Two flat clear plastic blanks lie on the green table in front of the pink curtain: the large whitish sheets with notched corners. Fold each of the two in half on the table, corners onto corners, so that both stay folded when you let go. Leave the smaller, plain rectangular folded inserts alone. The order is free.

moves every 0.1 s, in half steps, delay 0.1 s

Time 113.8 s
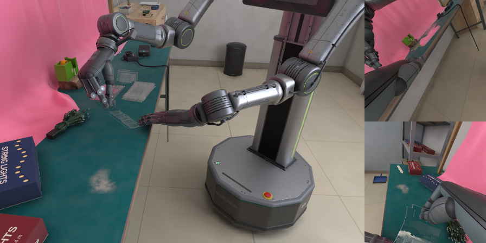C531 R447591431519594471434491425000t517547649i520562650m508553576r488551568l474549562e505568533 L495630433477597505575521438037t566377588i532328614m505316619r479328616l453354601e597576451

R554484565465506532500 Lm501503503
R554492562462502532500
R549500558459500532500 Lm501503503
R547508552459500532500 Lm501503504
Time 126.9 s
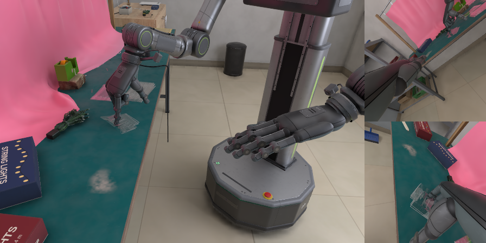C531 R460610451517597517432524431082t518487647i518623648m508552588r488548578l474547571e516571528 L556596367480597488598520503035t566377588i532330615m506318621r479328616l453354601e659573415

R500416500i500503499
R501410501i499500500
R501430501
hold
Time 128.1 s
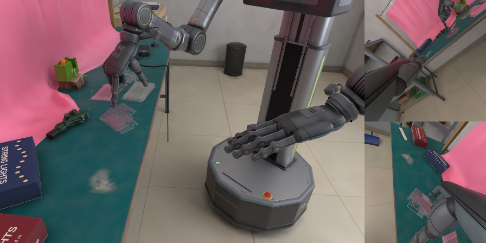C531 R460594451517597517432524431083t518487647i518624648m508552588r488548578l474547571e512568525 L556596367480597488598520503035t566377588i532330615m506318621r479328616l453354601e659573415

R487556490
R487558490
R492550491499502501500
R496540496
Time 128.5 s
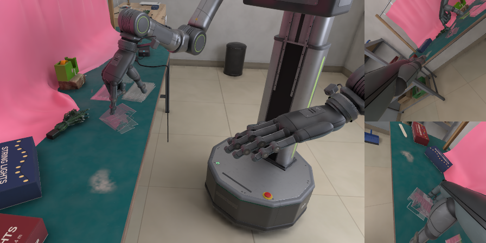C531 R458602449517597518432525431083t518487647i518624648m508552588r488548578l474547571e512568525 L556596367480597488598520503035t566377588i532330615m506318621r479328616l453354601e659573415

R499532499
R499526501
R499522501
R499520501
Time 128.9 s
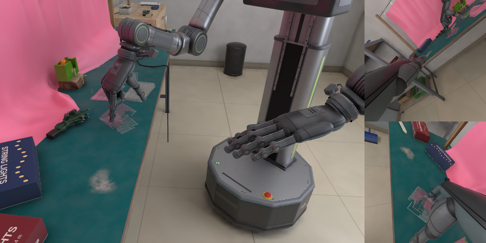C531 R457608448517597517431524431083t518487647i518624648m508552588r488548578l474547571e513569526 L556596367480597488598520503035t566377588i532330615m506318621r479328616l453354601e659573415

R499520501
R499518501
R499514501
R500506503
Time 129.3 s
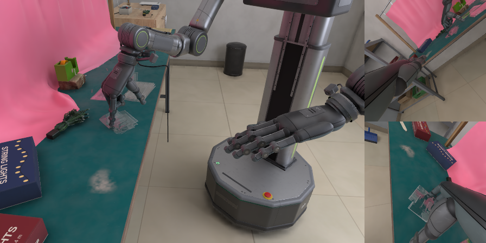C531 R457611448517597517431524431083t518487647i518625648m508552588r488548578l474547571e513569526 L556596367480597488598520503035t566377588i532330615m506318621r479328616l453354601e659573415

R500490503
R500478503i501500500
R500460503
R501444501i501499500
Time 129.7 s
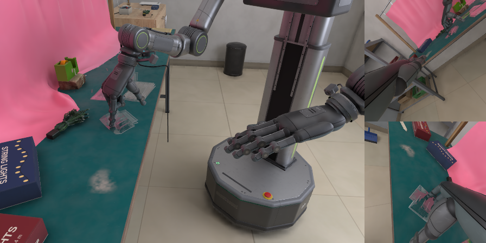C531 R457610448517597517431524431083t518487647i518624648m508552588r488548578l474547571e513569526 L556596367480597488598520503035t566377588i532330615m506318621r479328616l453354601e659573415

R501428501
R501422501
R500438503i499501500
hold
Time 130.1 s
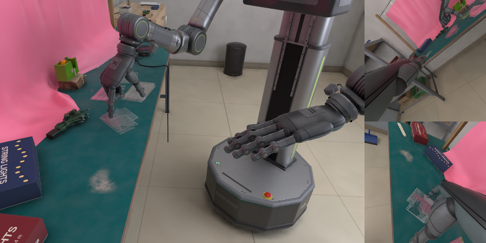C531 R457600448517597517431524431082t518487647i519623648m508552588r488548578l474547571e511567524 L556596367480597488598520503035t566377588i532330615m506318621r479328616l453354601e659573415

hold
hold
hold
hold
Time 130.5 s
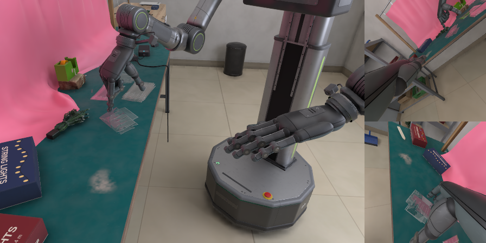C531 R457597448517597517431524431083t518487647i518624648m508552588r488548578l474547571e510566524 L556596367480597488598520503035t566377588i532330615m506318621r479328616l453354601e659573415

hold
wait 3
R511512489
R521528476500502500500
R530540465500504500500
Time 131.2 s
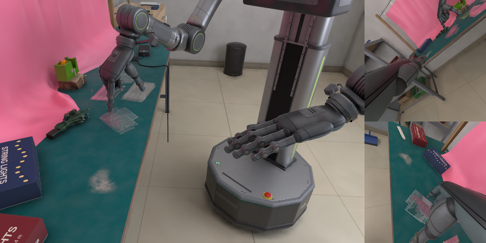C531 R458598447517597517431524432083t518487647i518624648m508552588r488548578l474547571e511566523 L556596367480597488598520503035t566377588i532330615m506318621r479328616l453354601e659573415

R531544463
R524538473
R517534483500502500500
R508530494
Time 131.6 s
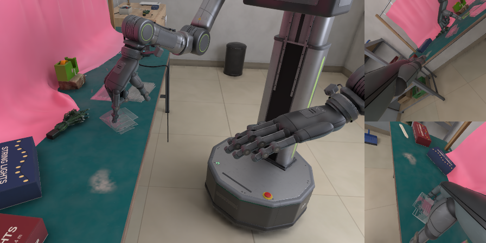C531 R462605442517597517430524433083t518487647i518624648m508552588r488548578l474547571e516567520 L556596367480597488598520503035t566377588i532330615m506318621r479328616l453354601e659573415

R504526499
R500524500
R499520501
R497518500
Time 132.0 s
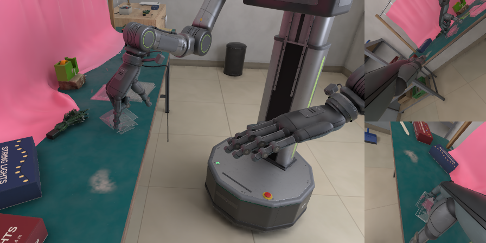C531 R462609441518597517430525433083t518487647i518624648m508552588r488548578l474547571e517567520 L556596367480597488598520503035t566377588i532330615m506318621r479328616l453354601e659573415

R499518501
R499514501
R500506503
R500490503
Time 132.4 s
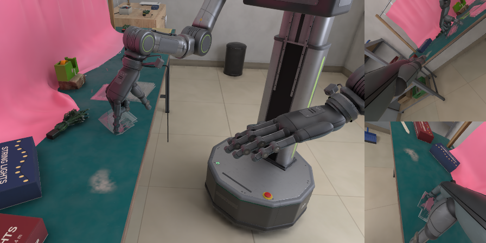C531 R462611441517597517430524433083t518487647i518624648m508552588r488548578l474547571e517567520 L556596367480597488598520503035t566377588i532330615m506318621r479328616l453354601e659573415

R500476503
R500460503
R499452504
R487460521
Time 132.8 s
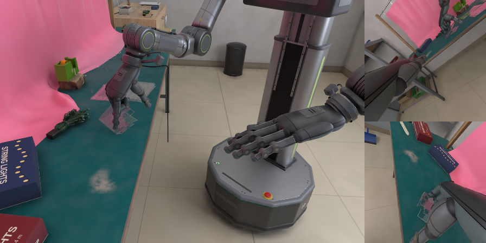C531 R462607441517597517430524433083t518487647i518624648m508552588r488548578l474547571e516567519 L556596367480597488598520503035t566377588i532330615m506318621r479328616l453354601e659573415

R474476540
R462490555
R456496561
R457498559
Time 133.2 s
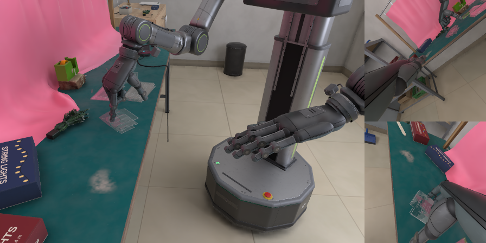C531 R457604447517597517430524433083t518487647i518624648m508552588r488548578l474547571e512567524 L556596367480597488598520503035t566377588i532330615m506318621r479328616l453354601e659573415

R462502555
R472508542
R480516528
R490520516
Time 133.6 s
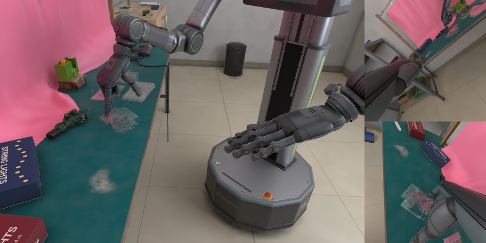C531 R452605454518597517430524433083t518487647i518624648m508552588r488548578l474547571e509568530 L556596367480597488598520503035t566377588i532330615m506318621r479328616l453354601e659573415

R496522507
R499520501
R499520501
R499520501
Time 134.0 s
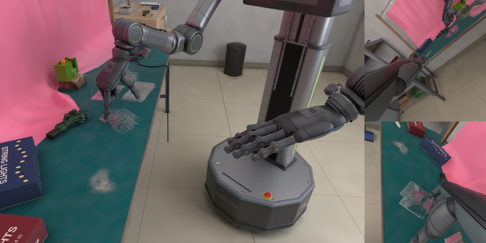C531 R451609455518597517430525433083t518487647i518624648m508552588r488548578l474547571e509569530 L556596367480597488598520503035t566377588i532330615m506318621r479328616l453354601e659573415

R499520501
R499514501
R500506503
R500492503
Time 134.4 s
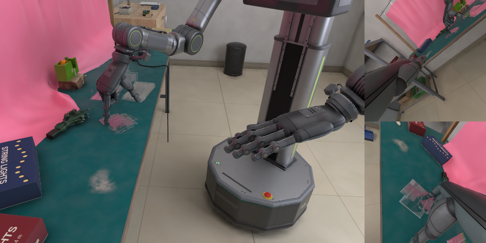C531 R451611455517597517430524433083t518487647i518624648m508552588r488548578l474547571e509569530 L556596367480597488598520503035t566377588i532330615m506318621r479328616l453354601e659573415

R501478504
R500460503
R501444501i501500500
R500428500
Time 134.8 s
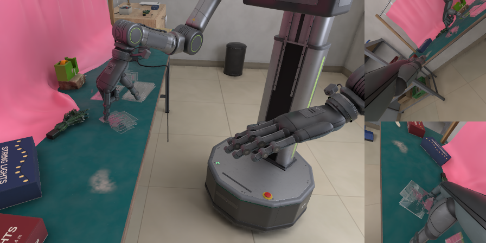C531 R451607455517597517430524433083t518487647i518624648m508552588r488548578l474547571e508568530 L556596367480597488598520503035t566377588i532330615m506318621r479328616l453354601e659573415

R501422501
R501438501
R500462503
hold
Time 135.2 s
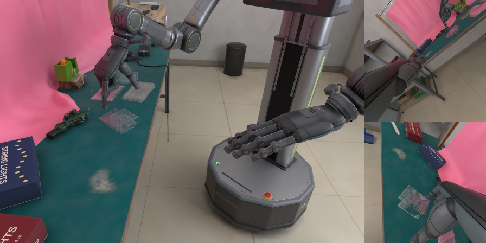C531 R451597455517597517430524433083t518487647i519624648m508552588r488548578l474547571e506566529 L556596367480597488598520503035t566377588i532330615m506318621r479328616l453354601e659573415

hold
hold
hold
hold
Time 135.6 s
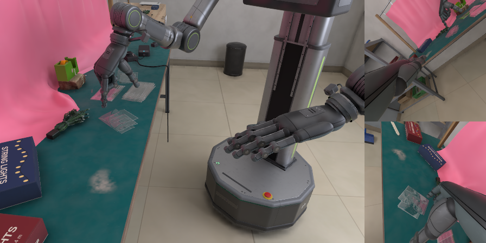C531 R451597455518597517430524433083t518487647i519624648m508552588r488548578l474547571e506566529 L556596367480597488598520503035t566377588i532330615m506318621r479328616l453354601e659573415

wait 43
R503472506489500508500
R506446508477500517500
R513428516466500523500
R520428523463500525500
R530438533463500525500
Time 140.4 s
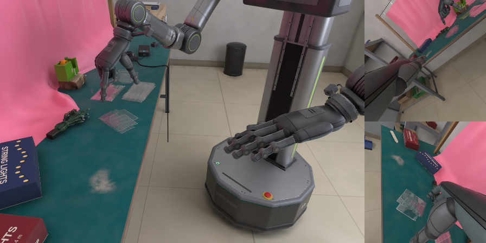C531 R451589455509599506428511431083t518487647i519624648m508552588r488548578l474547571e509571534 L556596367480597488598520503035t566377588i532330615m506318621r479328616l453354601e659573415

R535450538463498525500
R541456544463498525500
R542460545462496527500
R545460545460496525500
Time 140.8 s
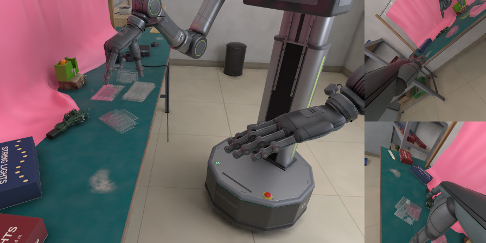C531 R456581459495599486429487431083t518487647i519624648m508552588r488548578l474547571e519580545 L556596367480597488598520503035t566377588i532330615m506318621r479328616l453354601e659573415

R545462545460496525500
R545462545460498525500
R544462547462498527500
R544464547462498527500
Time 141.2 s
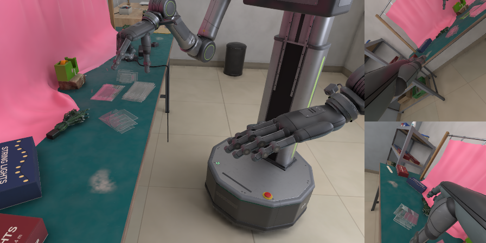C531 R462575465482592466434463435083t518487647i519624648m508552588r488548578l474547571e531587556 L556596367480597488598520503035t566377588i532330615m506318621r479328616l453354601e659573415

R541464544463498525500
R531474534473498518500
hold
hold
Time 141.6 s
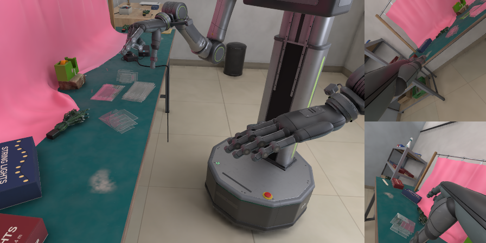C531 R467570470471582450440444443083t518487647i519624648m508552588r488548578l474547571e542591565 L556596367480597488598520503035t566377588i532330615m506318621r479328616l453354601e659573415

hold
hold
hold
hold
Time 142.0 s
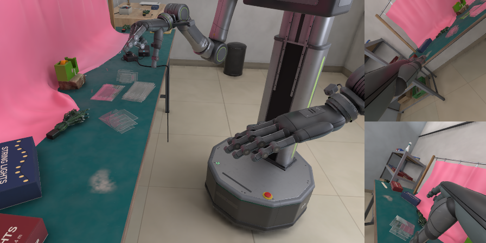C531 R468569471471581449441443443083t518487647i519624648m508552588r488548578l474547571e543591566 L556596367480597488598520503035t566377588i532330615m506318621r479328616l453354601e659573415

hold
hold
hold
hold
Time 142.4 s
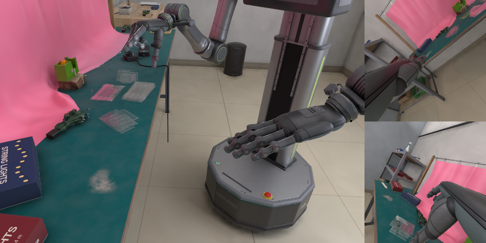C531 R468569471471581449441443443083t518487647i519624648m508552588r488548578l474547571e543591566 L556596367480597488598520503035t566377588i532330615m506318621r479328616l453354601e659573415

hold
hold
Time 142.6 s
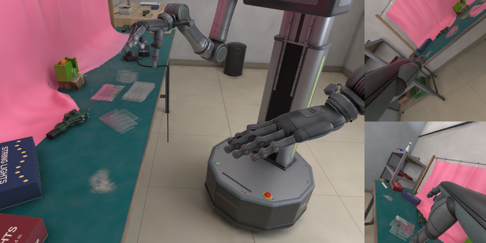C531 R468569471471581449441443443083t518487647i519624648m508552588r488548578l474547571e543591566 L556596367480597488598520503035t566377588i532330615m506318621r479328616l453354601e659573415

hold
hold
hold
hold
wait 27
done
